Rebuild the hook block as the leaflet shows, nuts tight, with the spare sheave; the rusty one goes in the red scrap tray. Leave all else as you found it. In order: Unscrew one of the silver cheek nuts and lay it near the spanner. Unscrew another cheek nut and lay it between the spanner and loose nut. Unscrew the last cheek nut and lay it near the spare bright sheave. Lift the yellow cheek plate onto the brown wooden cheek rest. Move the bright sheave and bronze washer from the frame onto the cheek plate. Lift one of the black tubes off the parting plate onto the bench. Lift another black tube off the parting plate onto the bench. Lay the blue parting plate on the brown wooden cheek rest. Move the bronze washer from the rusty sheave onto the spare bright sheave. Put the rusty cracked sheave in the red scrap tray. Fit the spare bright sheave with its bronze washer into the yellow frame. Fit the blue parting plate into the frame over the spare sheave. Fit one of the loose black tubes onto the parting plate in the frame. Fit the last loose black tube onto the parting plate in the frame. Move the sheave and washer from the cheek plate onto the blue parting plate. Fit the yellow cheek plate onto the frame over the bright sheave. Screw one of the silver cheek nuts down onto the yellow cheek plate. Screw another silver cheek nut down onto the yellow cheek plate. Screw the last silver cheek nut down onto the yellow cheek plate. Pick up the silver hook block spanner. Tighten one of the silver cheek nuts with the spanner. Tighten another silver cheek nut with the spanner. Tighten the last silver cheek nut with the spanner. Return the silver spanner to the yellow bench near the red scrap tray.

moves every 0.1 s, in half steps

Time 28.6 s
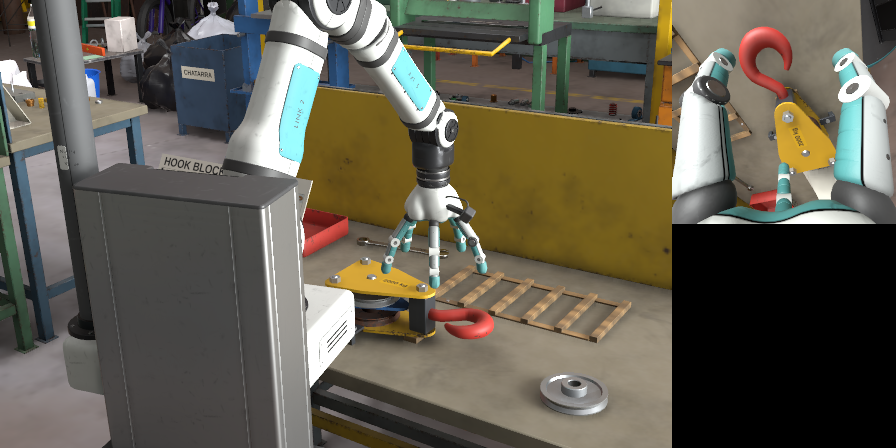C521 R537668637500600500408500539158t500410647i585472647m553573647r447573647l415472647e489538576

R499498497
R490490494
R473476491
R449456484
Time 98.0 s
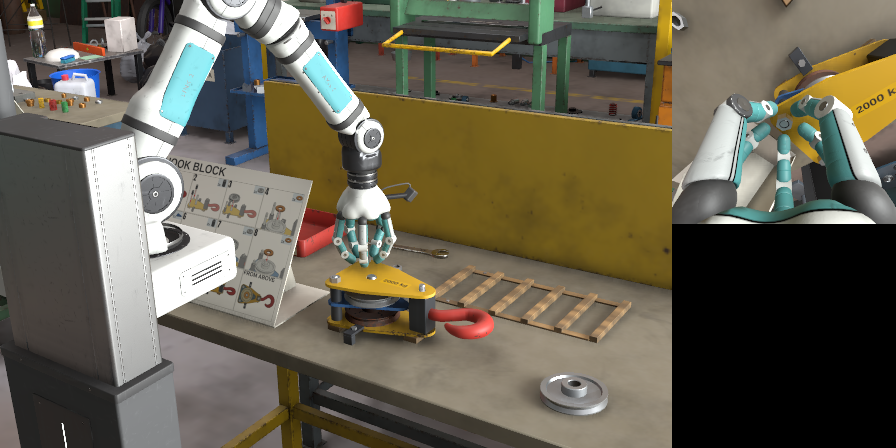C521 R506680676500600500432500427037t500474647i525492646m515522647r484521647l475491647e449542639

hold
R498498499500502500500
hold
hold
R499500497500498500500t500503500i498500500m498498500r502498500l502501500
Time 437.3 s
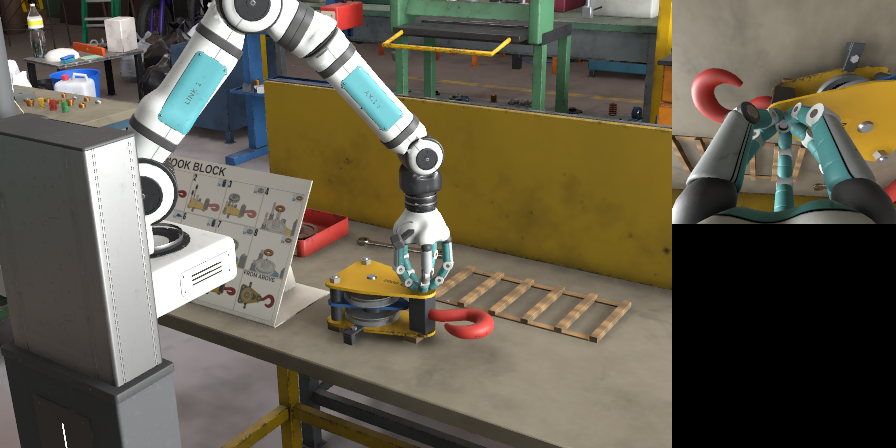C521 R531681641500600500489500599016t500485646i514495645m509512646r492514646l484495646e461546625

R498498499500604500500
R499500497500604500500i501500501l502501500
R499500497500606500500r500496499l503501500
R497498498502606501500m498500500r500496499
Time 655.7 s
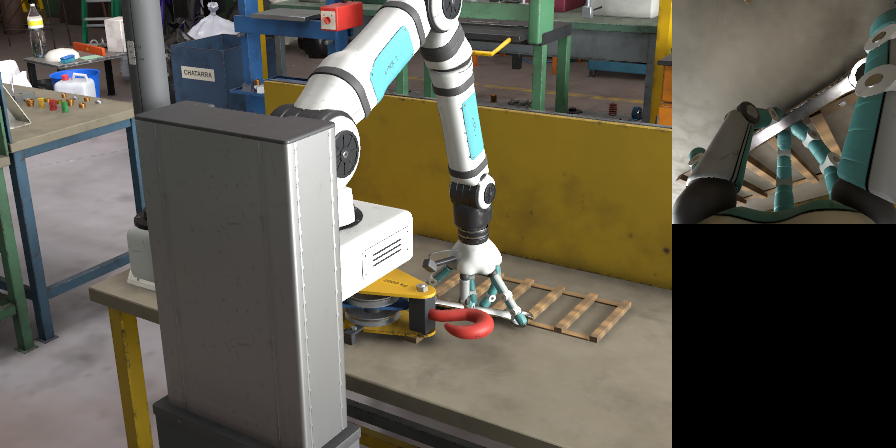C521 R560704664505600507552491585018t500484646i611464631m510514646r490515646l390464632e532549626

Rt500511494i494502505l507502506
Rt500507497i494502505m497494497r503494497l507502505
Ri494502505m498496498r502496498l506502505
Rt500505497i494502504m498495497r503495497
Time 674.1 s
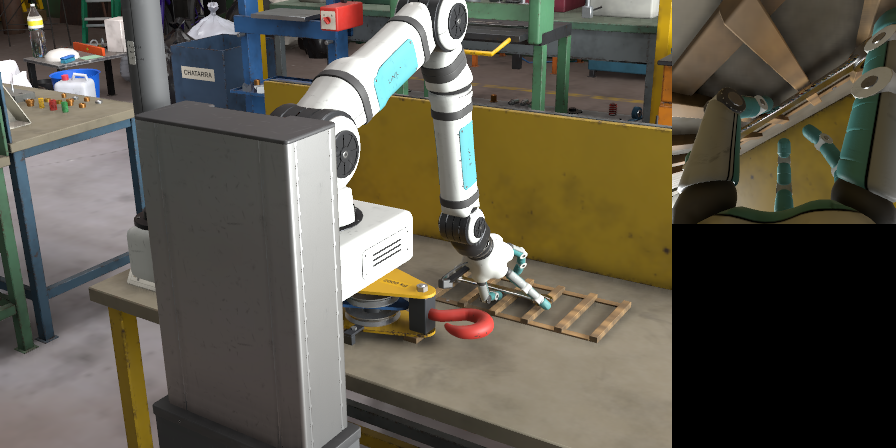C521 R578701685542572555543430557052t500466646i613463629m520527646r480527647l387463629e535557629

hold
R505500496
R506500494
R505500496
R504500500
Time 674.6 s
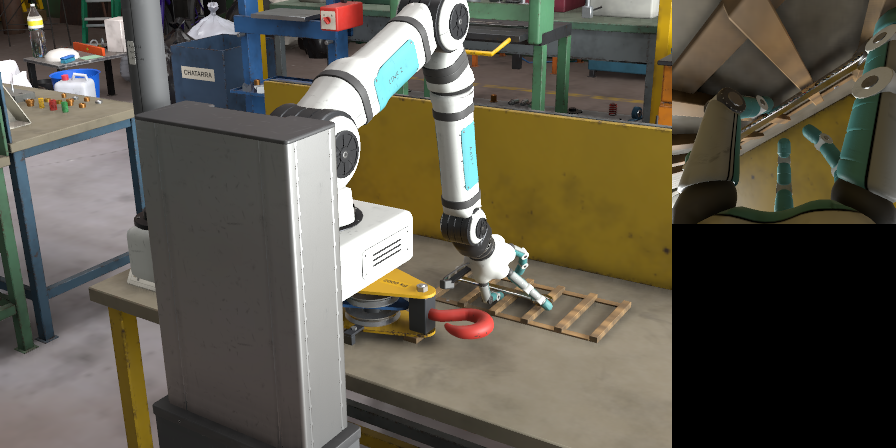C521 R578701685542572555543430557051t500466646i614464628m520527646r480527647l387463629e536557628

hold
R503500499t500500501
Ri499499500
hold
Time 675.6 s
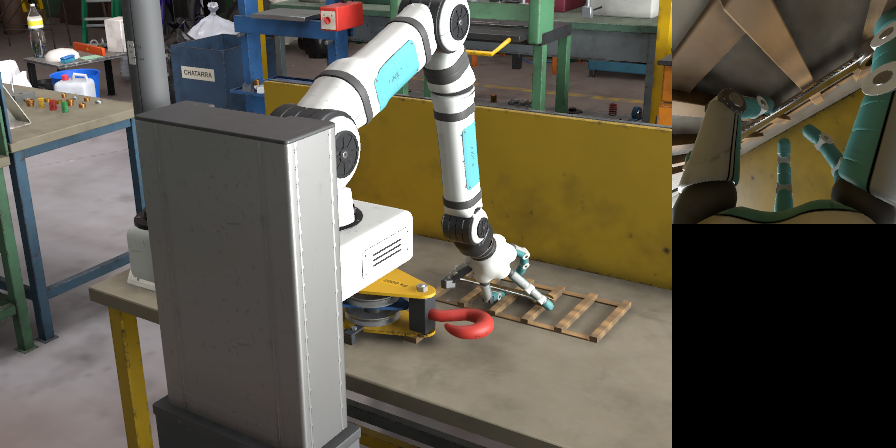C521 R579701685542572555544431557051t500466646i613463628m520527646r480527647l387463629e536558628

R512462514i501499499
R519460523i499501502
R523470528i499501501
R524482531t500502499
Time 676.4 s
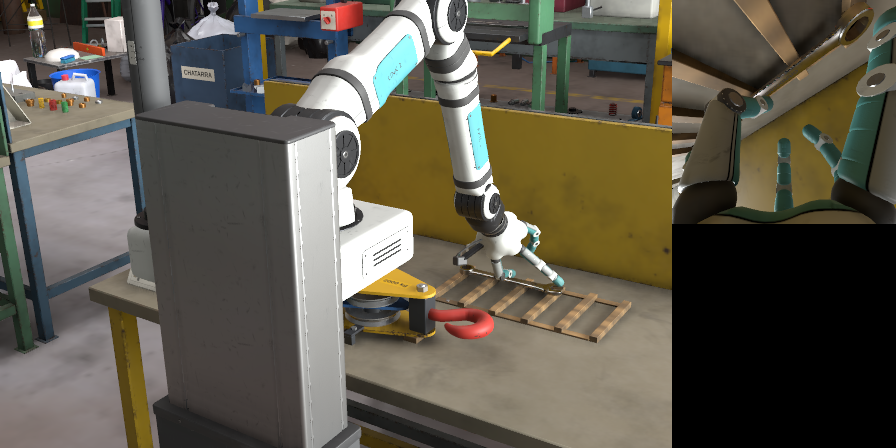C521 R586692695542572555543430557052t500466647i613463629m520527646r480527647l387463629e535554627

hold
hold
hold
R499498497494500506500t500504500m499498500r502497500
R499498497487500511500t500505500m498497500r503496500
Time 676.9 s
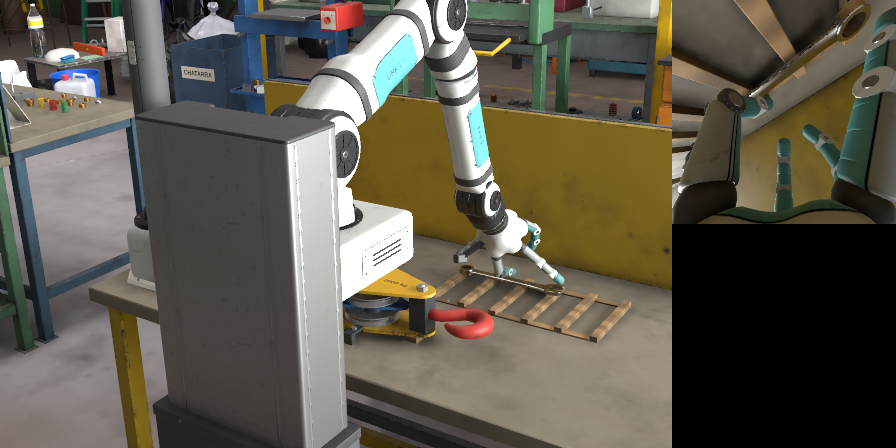C521 R586692695541573554544432559051t500467647i613463629m519527646r481527647l387463629e534553627

R501496498482500515500t500505500
R501498498478500517500t500505500m498497500r503496500
R502500497474500520500t500505500m498497500r503496500
R502502497472500520500m498497500
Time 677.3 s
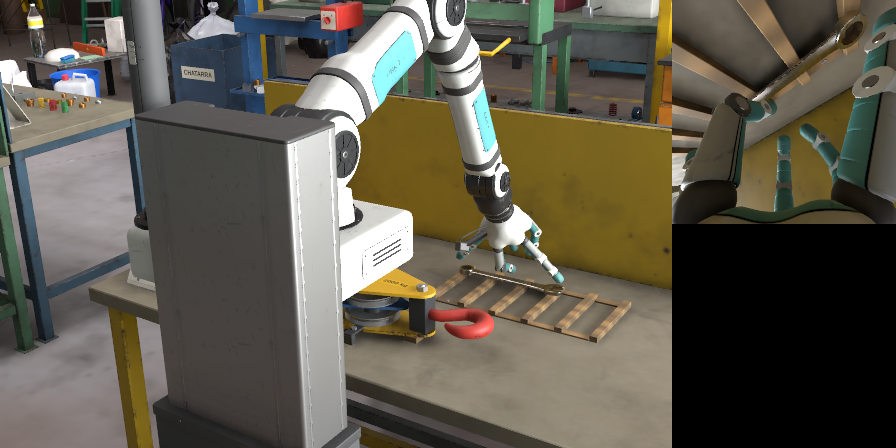C521 R586692695531585542552448568039t500473647i613463629m517523646r484522647l387463629e534552626

R499504497472500520500m498497500r501498500
R497506501473500521500t500504498i499500501m498498499r502497498l501500501
R497506501473500521500t500499500i499500500m499498500r500499500l500500501
R495508501472500523500t500499500
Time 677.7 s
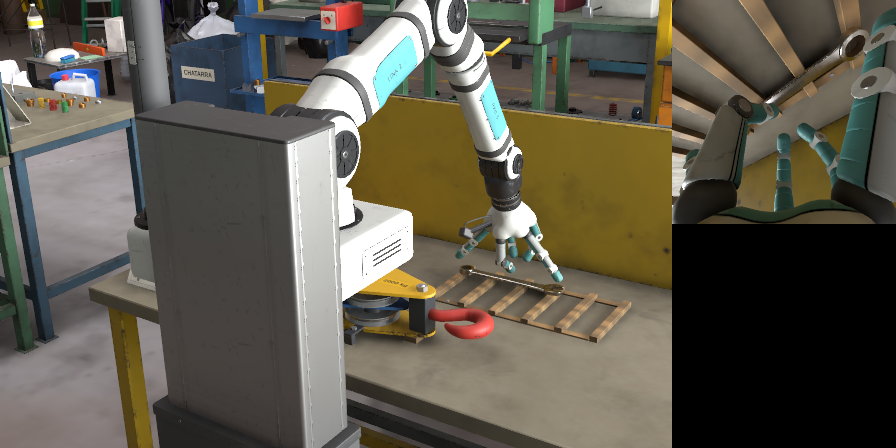C521 R586694694519595525557468576033t500477646i613463629m515521646r486520646l387463629e535556628

R493510503473500521500i501500499r499501501
R493514503474500520500i504499496
R493512500479500515500i504499496l499500499
R493510500484500511500
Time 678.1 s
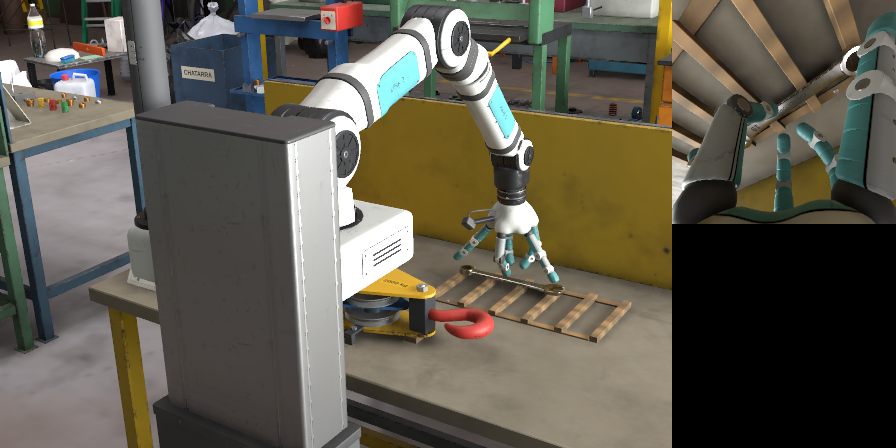C521 R584697695503600504560495580034t500475646i611464631m515520646r485520647l389464631e536566631

R496504500491500507500i503499497
Rl498499498
hold
hold
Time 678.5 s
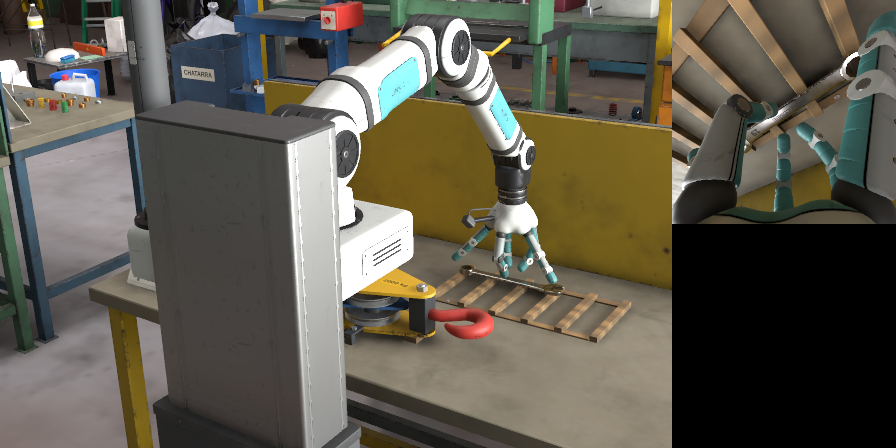C521 R583698695500600500560500580034t500475646i611464631m515520646r485520647l388464630e537569632

hold
R496500500500496500500t500502500i502499498m498498500r502498500
R491504504500494500500t500502499i501500499m499499499r502498499
R490506505500494500500t500507497i499500501m496495498r504494497l502501502
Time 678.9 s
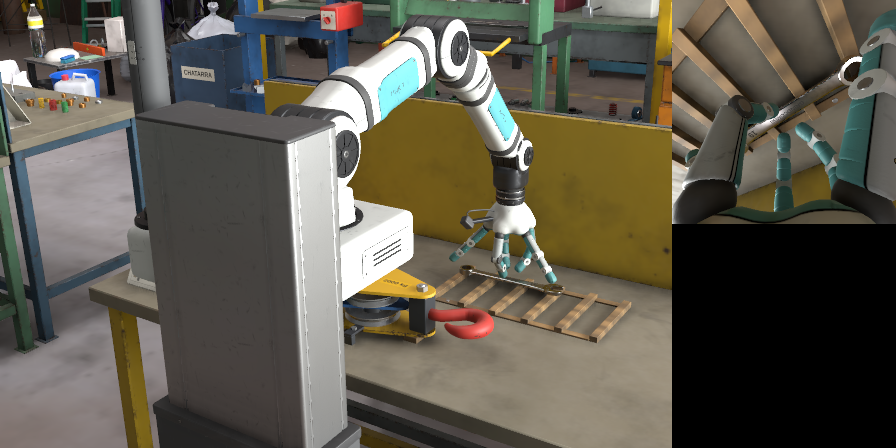C521 R582699696500600500558500581030t500477646i611464631m514519646r487518646l387463629e536569633

R491508504500496500500t500501500i501500499m499499500r501499500l500500499
R493510500t500502499m499498499r502498499l501500500
R497510498500498500500t500507497i499500501m496495497r504494497l502501502
R499510497t500499501i502499498m500501501r499501501l498500499
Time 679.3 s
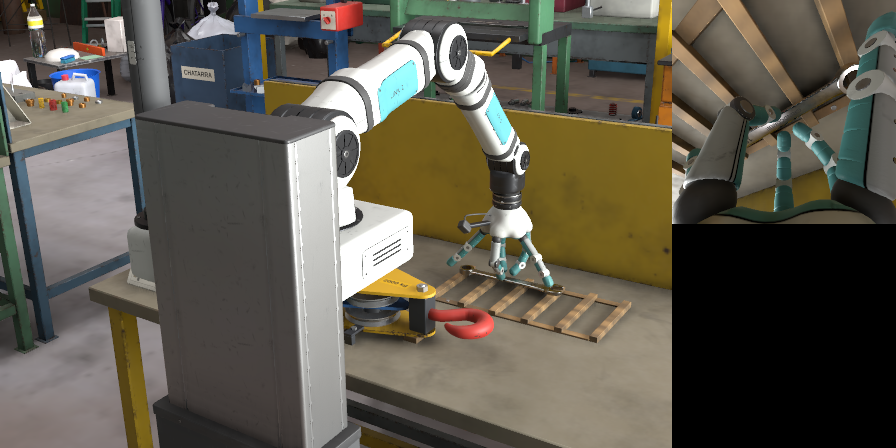C521 R580701696500600500557500583019t500483643i610464632m511515644r490514644l388464630e536571634

R501512498t500501500i501499499m499499500r501499500l501500501
R501510498t500495504i503499497m503504503r497504503l499500499
R499508497t500497502m502502502
Rl496499496
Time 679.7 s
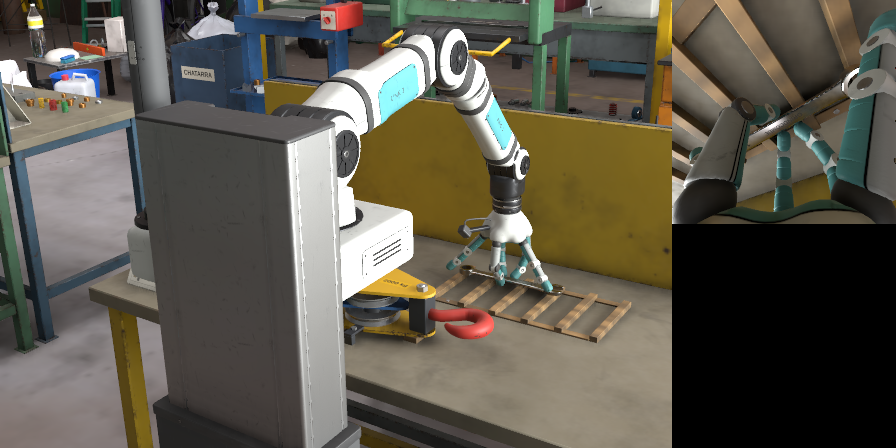C521 R580704696500600500556500583027t500478647i611464630m513517646r488517647l390465632e536573634

Rl496499496
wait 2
Rt500504500m498497500r502497500l498499498
Rt500505500m497496500r503496500
Rt500505500m497496500r503495500
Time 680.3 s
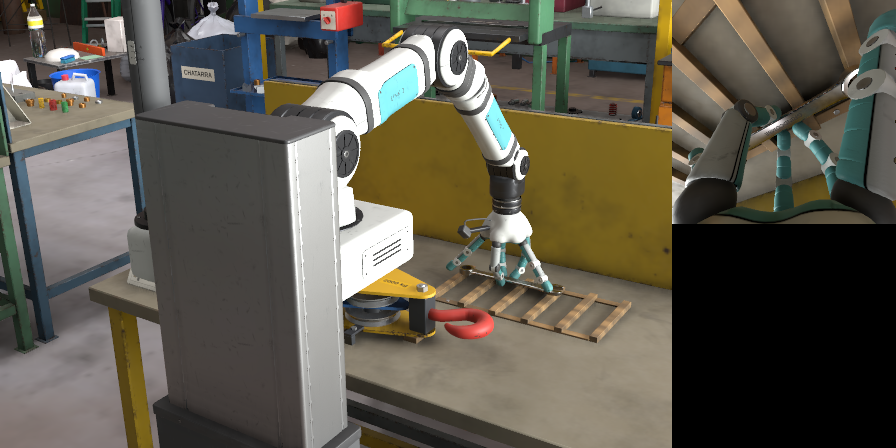C521 R580704696500600500556500583022t500481647i611464631m511515647r489515647l389464631e536573634

Rt500505500m497495500r504495500
Rt500503498m498498498r502497498
Rt500508495i499500501m496494496r504494495l501500500
Rt500513492i496501503m494490493r506490493l504501503
R501498498t500514492i493502506m494490493r507489493l506502505
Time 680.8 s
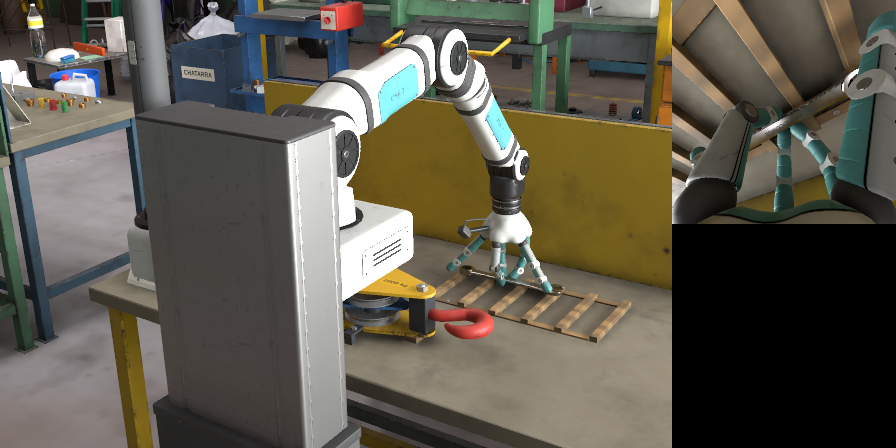C521 R580704696500600500556500583018t500483646i610464632m509514646r491514646l392465634e536573634

Ri494502505m494490494l505502504
Ri494502505l503501502
Ri494502505m495490495r505490494l502501501
Rt500514492m496490495
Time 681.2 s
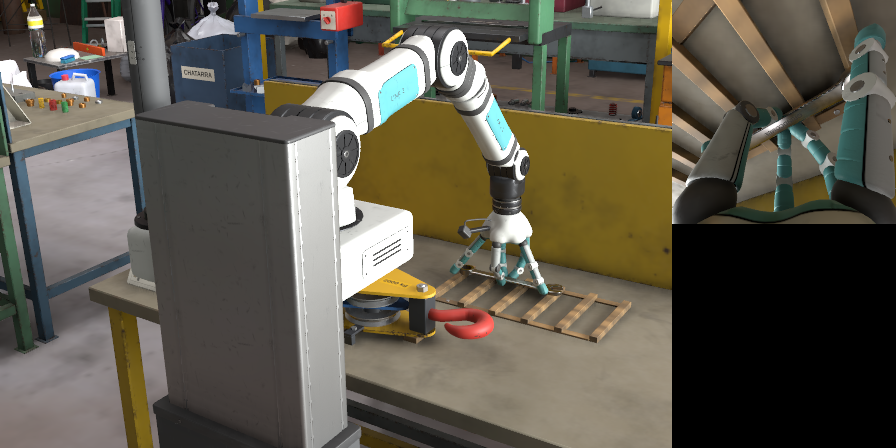C521 R581704696500600500556500583017t500483646i603466638m509513646r491513646l402468641e536573634

hold
hold
hold
hold
R499478497t500516491m495488493r505488493l496498497
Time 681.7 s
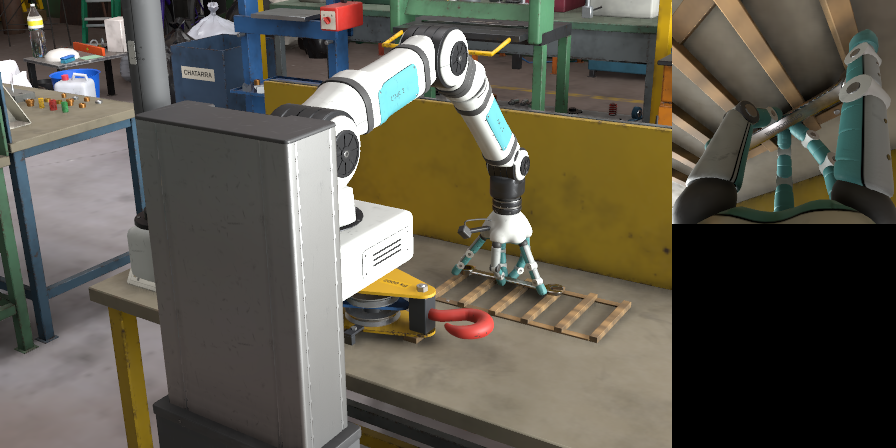C521 R580704696500600500557500582017t500483646i600467640m509513646r491513646l404469643e536573634

R499458497
R499446497r505487493
R493442496500504500500
R474440493500518500500
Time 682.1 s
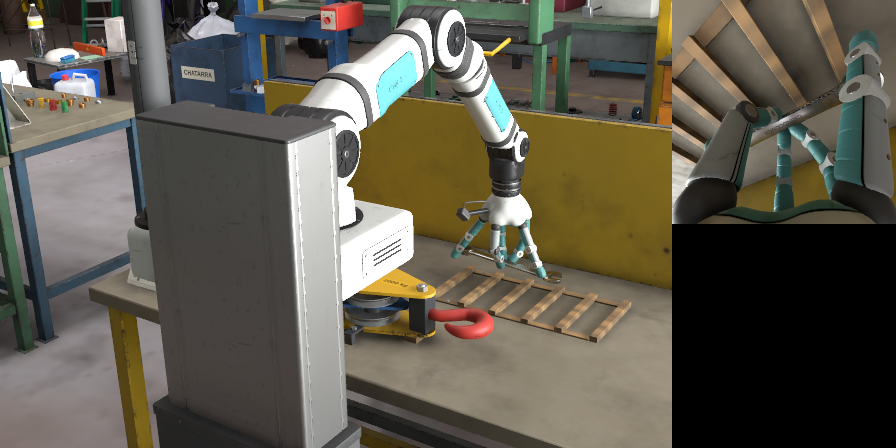C521 R579692696500600500559500581016t500483646i600467640m509513646r491513646l404469643e535565632

R451442489500532500500
R428448485500544500500
R413452483500554500500
R405458483499560502500
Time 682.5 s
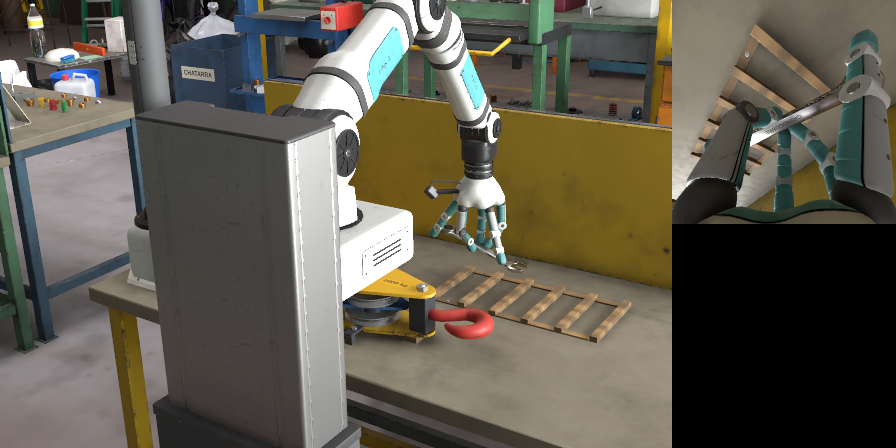C521 R563682693501600501583499556016t500483646i600467640m509513646r491513646l404469643e527550630

R404464482499562502500t500517490m496488494r504487493
R403470479499562502500
R405472480502560501500
R414476481502556501500
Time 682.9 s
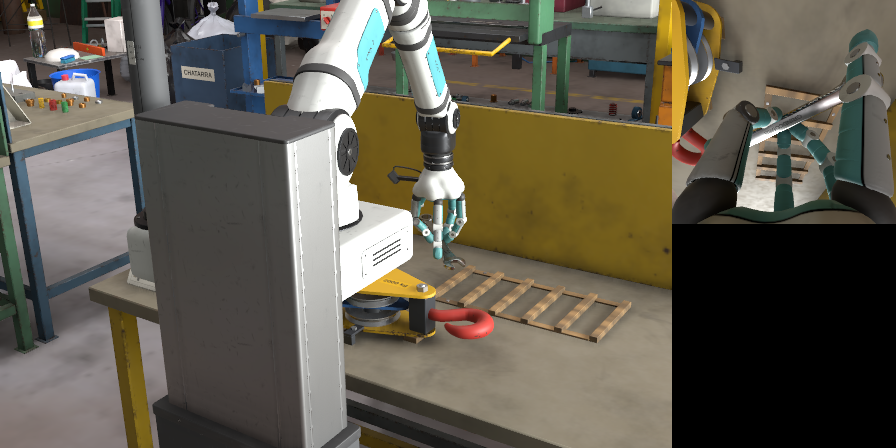C521 R542676690501600501599499514016t500483646i600467640m509513646r491513646l404469643e516538628

R426482484499548502500
R446488489499536502500m497488494
R466490491499524502500
R484494495
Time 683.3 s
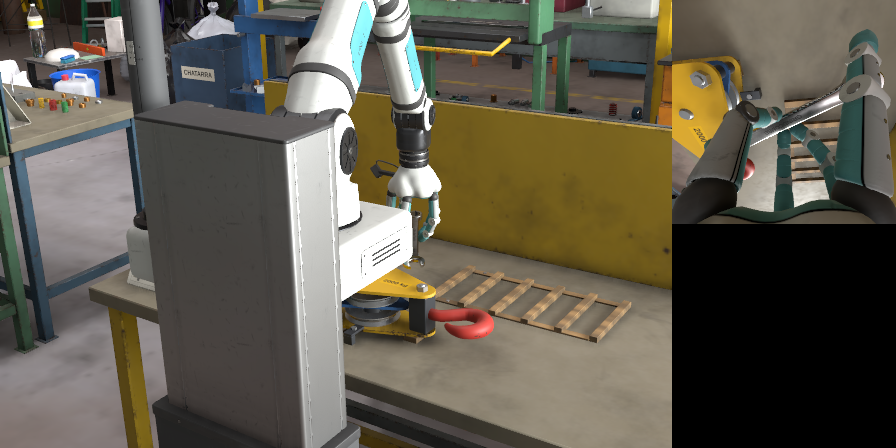C521 R532674688500600500599500490016t500483646i600467640m509513646r491513646l404469643e509533626

R495496497
hold
hold
hold
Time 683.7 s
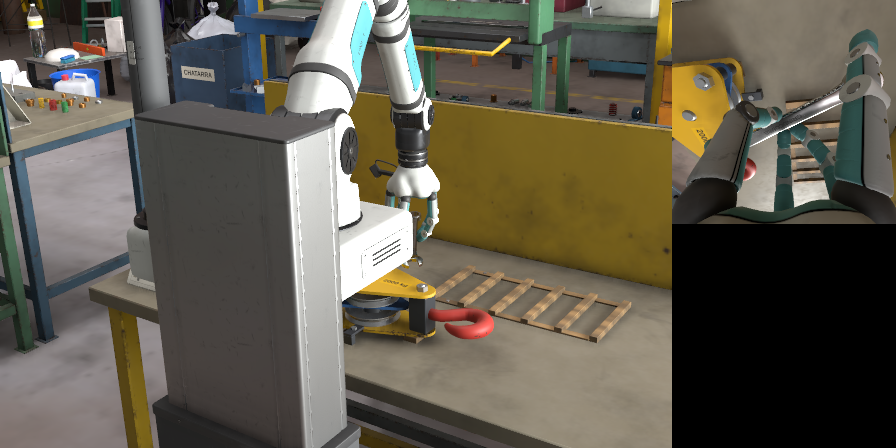C521 R532674688500600500599500490016t500483646i600467640m509513646r491513646l404469643e509533626

R501494503500516500500m498487494r504486493
R502492513500534500500
R503492523500550500500
R504494528500560500500
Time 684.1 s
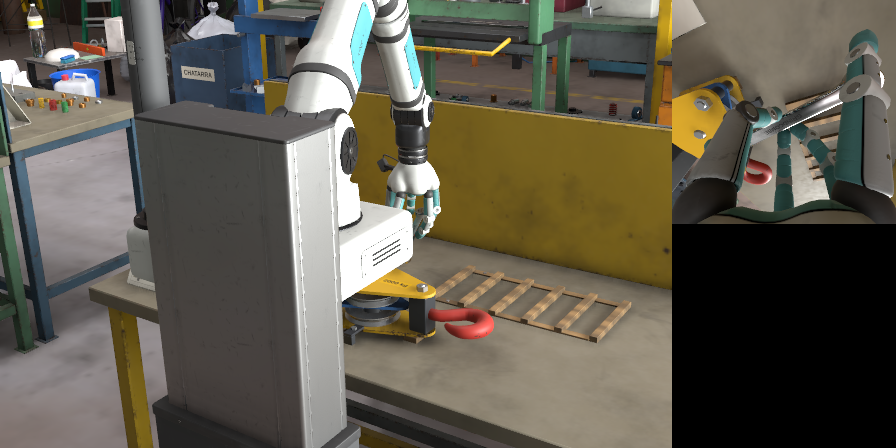C521 R532673692500600500593500462016t500483646i600467640m509512646r491513646l404468643e509534627

R504496528500566500500
R505500526500566500500
R503502523502556501500
R503506518502546501500
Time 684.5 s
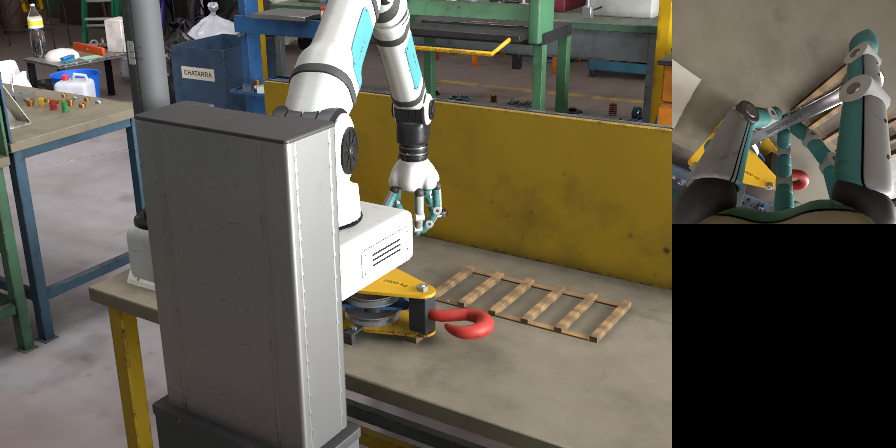C521 R533674698500600500567500426016t500483646i600467640m509512646r491513646l404468643e509538630

R501510510500528500500r503486492
R501516503
R499520497
R501518498503500499500
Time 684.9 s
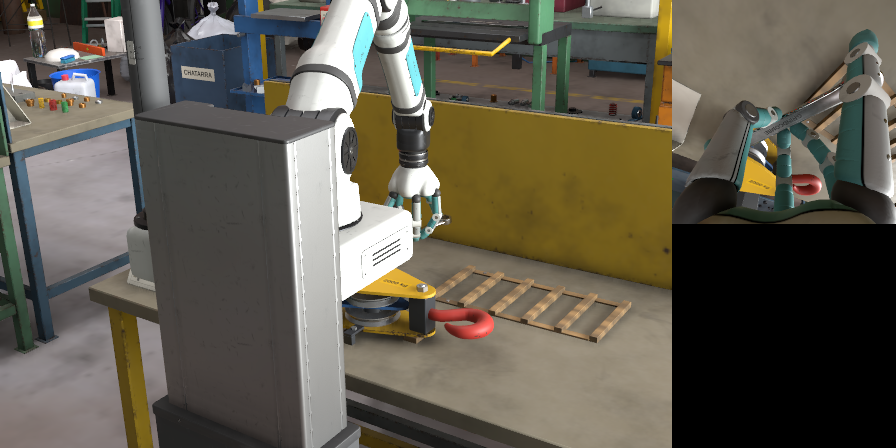C521 R533678699500600500561500421016t500483646i600467640m509512646r491512646l404468643e510541632

R501518498
R500516496500500500500
R499508497
hold
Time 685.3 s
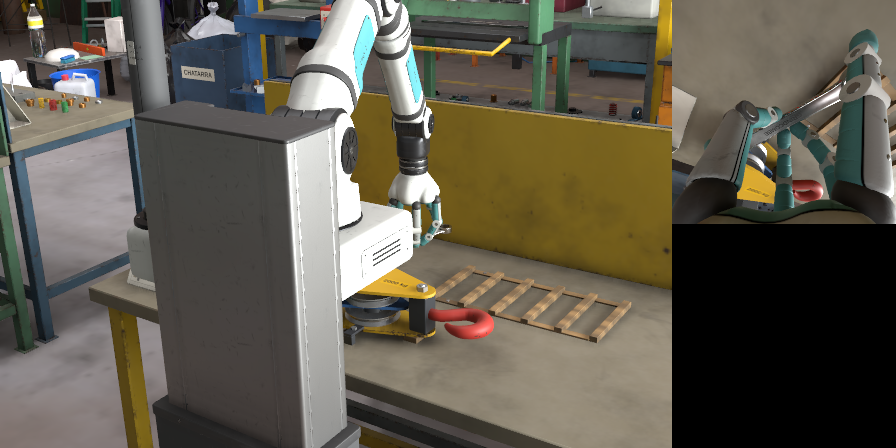C521 R533681699500600500561500420016t500483646i600467640m509512646r491512646l404468642e510543634

hold
hold
Rm498487494r502486493
hold
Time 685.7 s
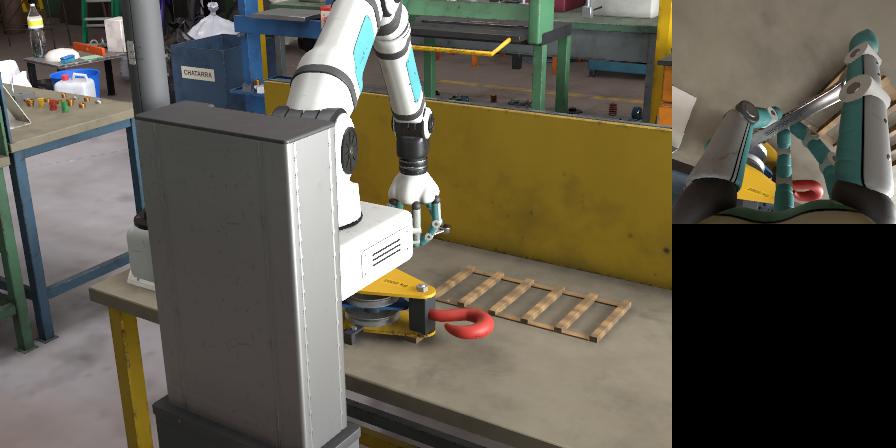C521 R533681699500600500561500420016t500482646i600467640m509512646r491512646l404468642e510543634

hold
R501498494
R501498491
R497496493
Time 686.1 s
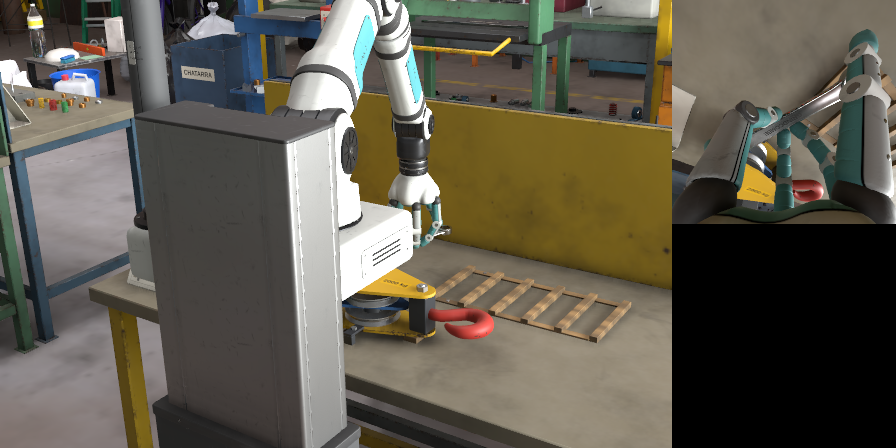C521 R533682698500600500561500420016t500482646i600467640m509512646r491512646l404468642e510543634

R495496497500498500500
R489496503500494500500
R484498507500490500500
R482498510500488500500
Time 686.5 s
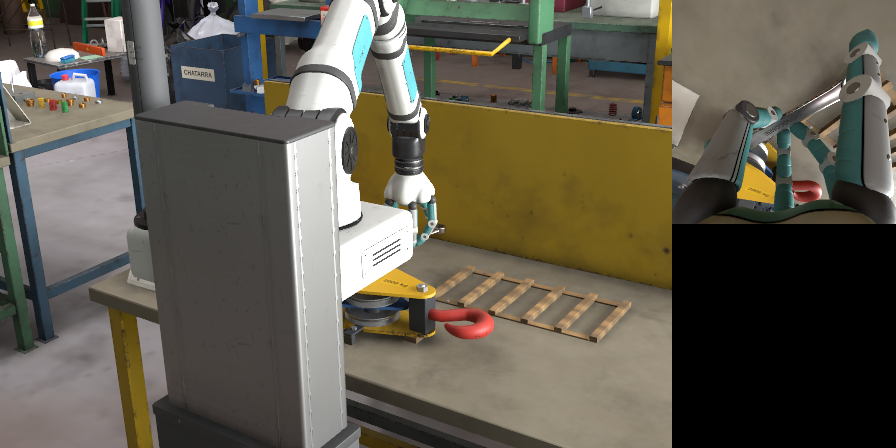C521 R530682700500600500565500424016t500482646i600467640m510512646r491512646l404468642e509543634

R482496510500484500500
R482496510500480500500
R481498512502478501500t500518489m498488494r501486493
R479498511502478501500
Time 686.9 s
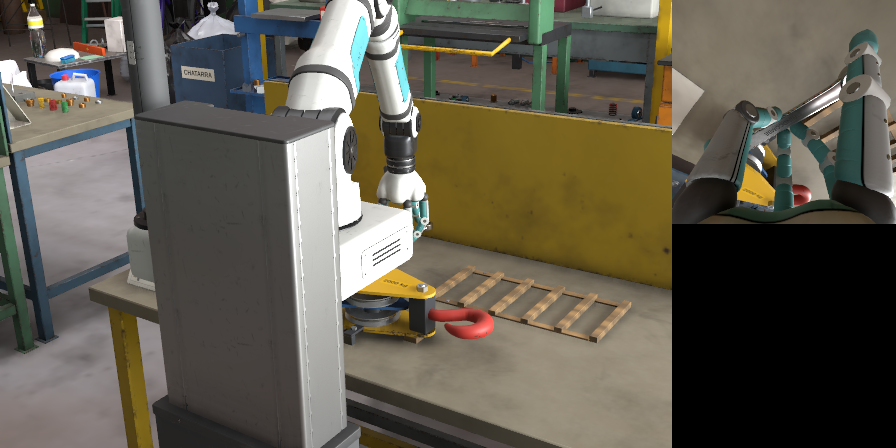C521 R526682703500600500575500434016t500482646i600467640m510512646r491512646l404468642e507544635

R479496511500478500500
R478496510500478500500
R479498508500478500500
R481498505500480500500
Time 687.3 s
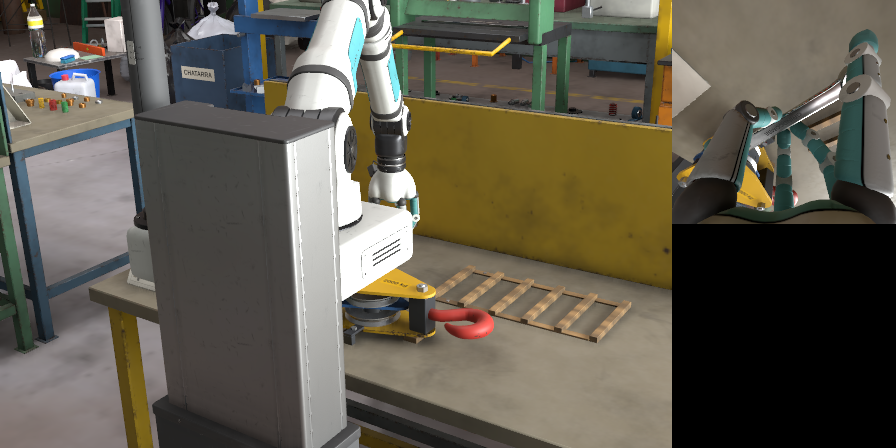C521 R521682705500600500585500448016t500482646i600467640m510512646r491512646l404468642e504545637

R485496502500484500500
R491496499502490501500
R498496496
hold
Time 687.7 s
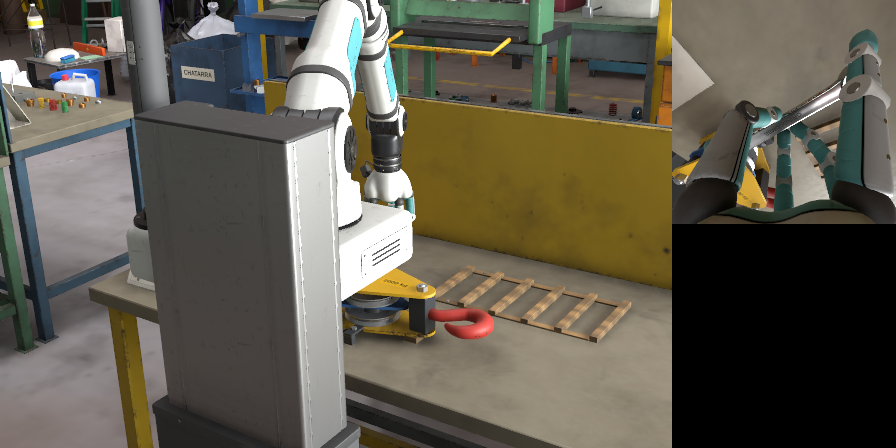C521 R520682705500600500588500453016t500482646i600467640m510512646r491512646l404468642e503545637

hold
Rr500486493
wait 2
R500496493
R499496490500498500500
R498496487
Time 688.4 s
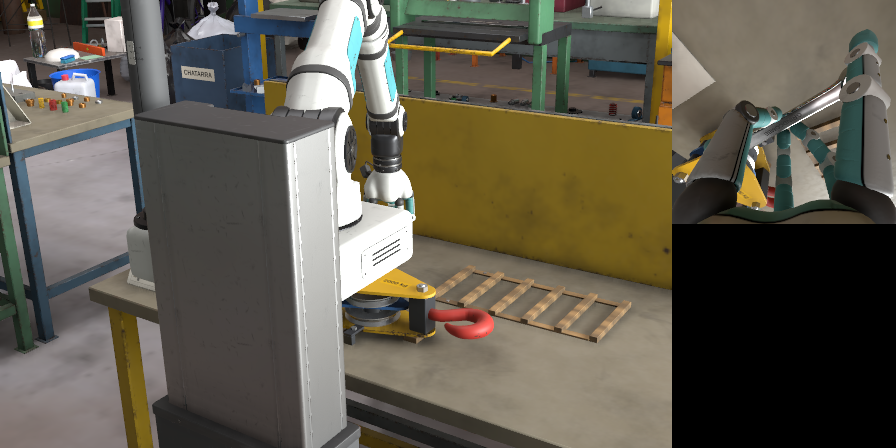C521 R519681705500600500589500454017t500482646i600467640m510512646r491512646l404468642e503544636

R498498487
R499498490
R499498490500498500500
hold
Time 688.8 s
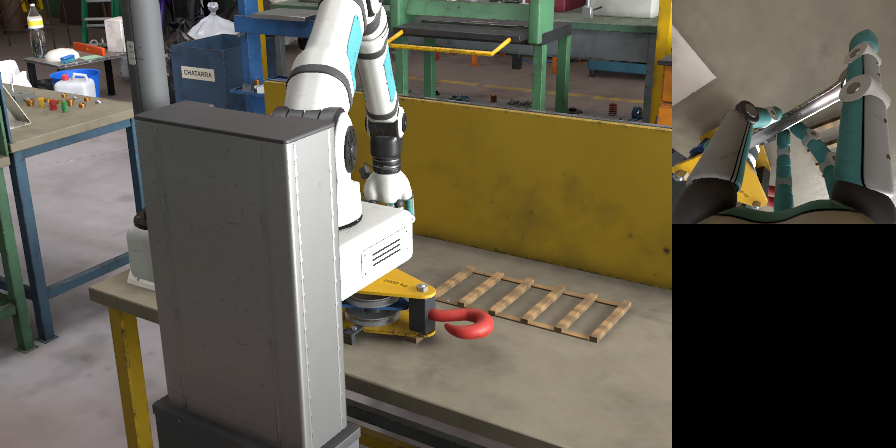C521 R519682703500600500589500455017t500482646i600467640m510512646r490512646l404468642e503543636

R499496495
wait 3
Ri499501501r500488495
hold
Ri493503504
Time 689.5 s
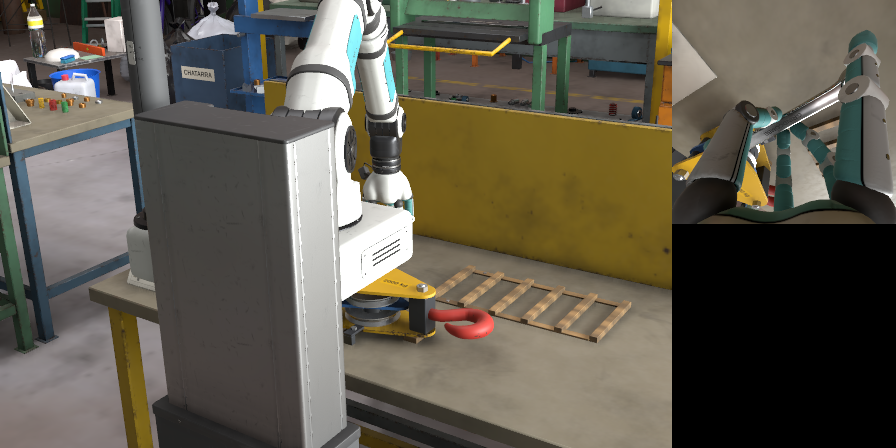C521 R519681702500600500589500455017t500482646i600468640m510512646r490512646l404468642e503543636

Ri494502504
Ri495502503
Ri495502503
Ri497501501
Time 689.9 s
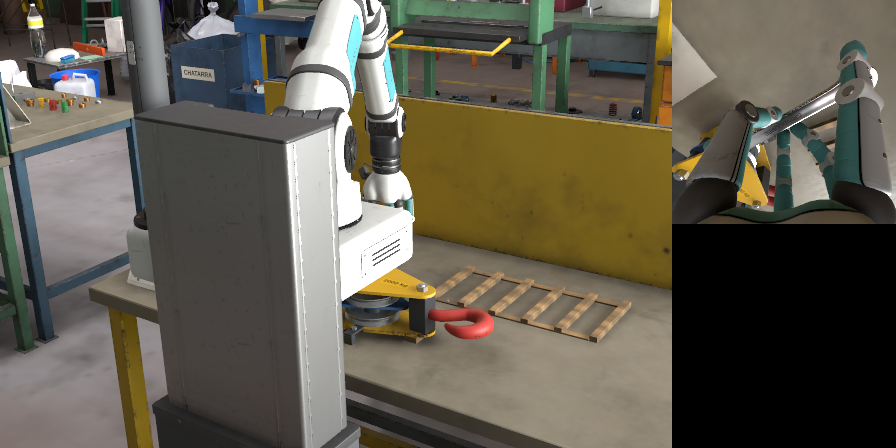C521 R519681702500600500589500455017t500482646i592470645m509512646r490513646l404468642e503543636

Ri497500501
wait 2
Ri504499498
Ri490504504
Ri490504504
hold
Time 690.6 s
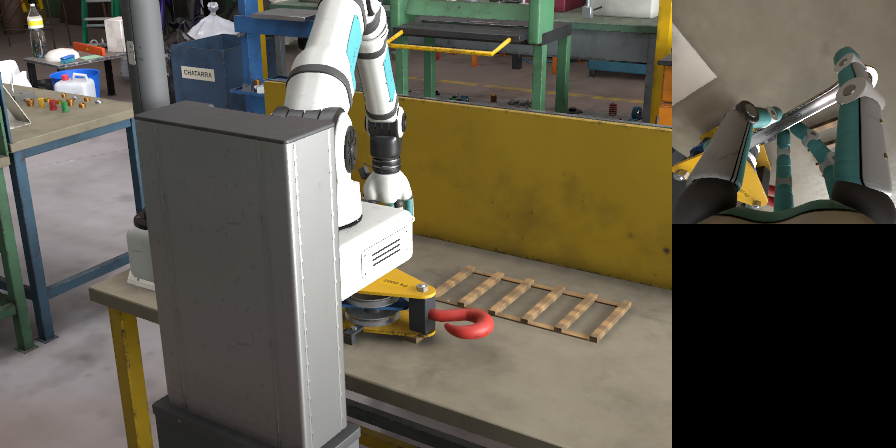C521 R519681702500600500589500455017t500482646i584473648m509512646r490513646l403468642e503543636

Ri492502503
Ri493502502
hold
hold
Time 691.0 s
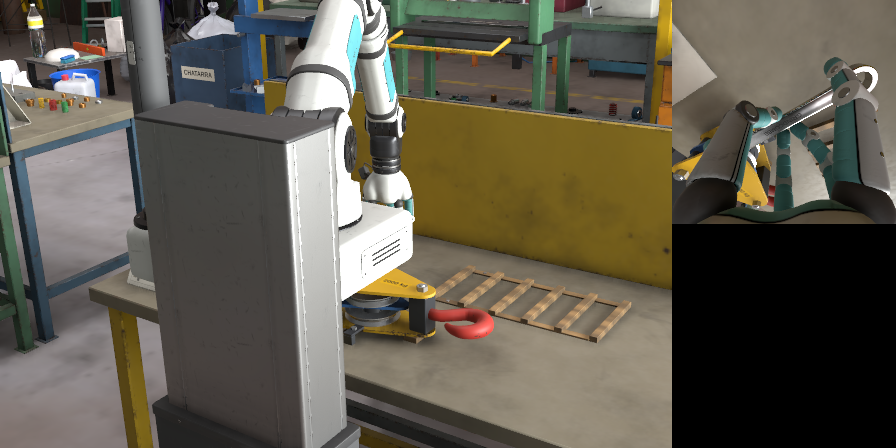C521 R519681702500600500589500455017t500482646i575475651m509512646r490513646l403468642e503543636

hold
Ri502500499
Ri497501500
hold
Ri495501501
Ri495502501
hold
Ri497501500
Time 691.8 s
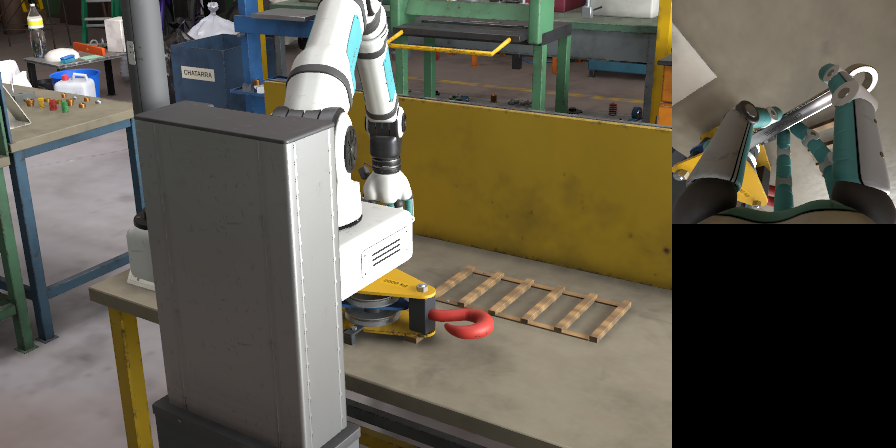C521 R519681702500600500589500455017t500482646i569478651m509512646r490513646l403468642e503543636

hold
hold
R506496494500512500500i495502500l493498495
R511496493500522500500i494502500
R510496492500522500500
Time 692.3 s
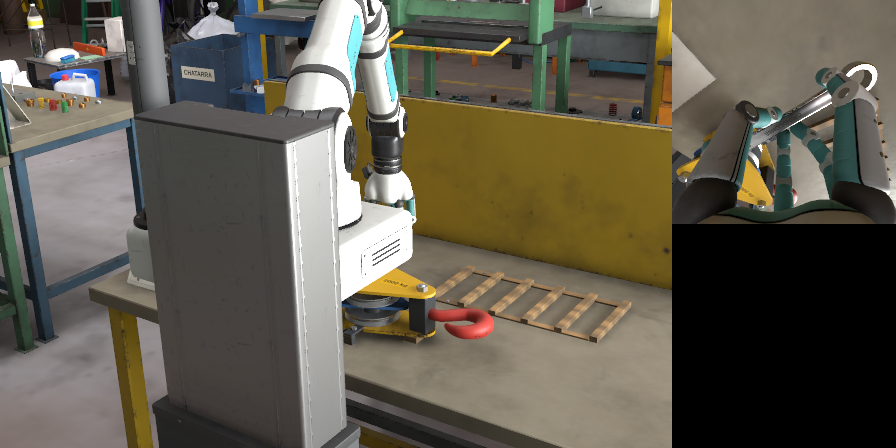C521 R520681702500600500585500448017t500483646i565479651m510512646r490513646l400467640e504543635

R507496492500518500500i495502499l494498495
R509496493500514500500i496504499l494498495
R509498493500512500500i497506499m497489494l494498495
hold
